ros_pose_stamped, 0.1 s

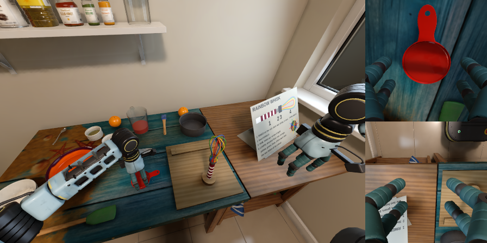R 285 -408 1021, 0 0 -100, -1 100 0, 53, tips 19 -35 131, 19 35 131, -19 35 131, -19 -35 131. L 475 96 829, 0 0 -100, -98 -22 0, 90, tips 18 53 131, 19 -53 131, -19 -53 131, -19 53 131. Base. Camera 135 -21 1390, 74 -17 -65, -22 -97 0
right_pose: {position: {x: 0.2845, y: -0.4083, z: 1.0206}, orientation: {x: -0.003, y: 1.000, z: 0.002, w: 0.002}}
right_gripper: {position: 0.0535}
right_thumb: {thumb_x: 0.0186, thumb_y: -0.0351, thumb_z: 0.1315}
right_index: {index_x: 0.0186, index_y: 0.0346, index_z: 0.1312}
right_middle: {middle_x: -0.0186, middle_y: 0.0350, middle_z: 0.1309}
right_ring: {ring_x: -0.0186, ring_y: -0.0354, ring_z: 0.1312}
left_pose: {position: {x: 0.4750, y: 0.0963, z: 0.8291}, orientation: {x: 0.781, y: -0.624, z: 0.000, w: 0.000}}
left_gripper: {position: 0.0903}
left_thumb: {thumb_x: 0.0182, thumb_y: 0.0531, thumb_z: 0.1307}
left_index: {index_x: 0.0186, index_y: -0.0534, index_z: 0.1314}
left_middle: {middle_x: -0.0186, middle_y: -0.0533, middle_z: 0.1309}
left_ring: {ring_x: -0.0186, ring_y: 0.0534, ring_z: 0.1310}
base: {forward: 0.0000, left: 0.0000, turn_left: 0.000}

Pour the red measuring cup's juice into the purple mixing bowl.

right_pose: {position: {x: 0.2843, y: -0.4084, z: 1.0203}, orientation: {x: -0.003, y: 1.000, z: 0.002, w: 0.002}}
right_gripper: {position: 0.0544}
right_thumb: {thumb_x: 0.0185, thumb_y: -0.0352, thumb_z: 0.1315}
right_index: {index_x: 0.0186, index_y: 0.0351, index_z: 0.1311}
right_middle: {middle_x: -0.0186, middle_y: 0.0356, middle_z: 0.1309}
right_ring: {ring_x: -0.0186, ring_y: -0.0355, ring_z: 0.1312}
left_pose: {position: {x: 0.4750, y: 0.0968, z: 0.8010}, orientation: {x: 0.779, y: -0.627, z: -0.001, w: 0.000}}
left_gripper: {position: 0.0908}
left_thumb: {thumb_x: 0.0182, thumb_y: 0.0533, thumb_z: 0.1307}
left_index: {index_x: 0.0186, index_y: -0.0539, index_z: 0.1312}
left_middle: {middle_x: -0.0186, middle_y: -0.0538, middle_z: 0.1308}
left_ring: {ring_x: -0.0186, ring_y: 0.0538, ring_z: 0.1308}
base: {forward: 0.0000, left: -0.0001, turn_left: 0.000}
